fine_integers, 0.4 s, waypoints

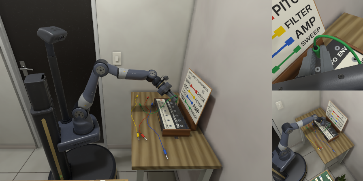R 634 -329 202, 45 -73 -52, -85 -52 -1, 13. Base. Camera 19 -983 696, 39 80 -46, 90 -43 3
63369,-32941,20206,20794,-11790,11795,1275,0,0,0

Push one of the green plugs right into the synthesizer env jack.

62889,-40993,17615,20790,-11793,11789,0,-1,1,0
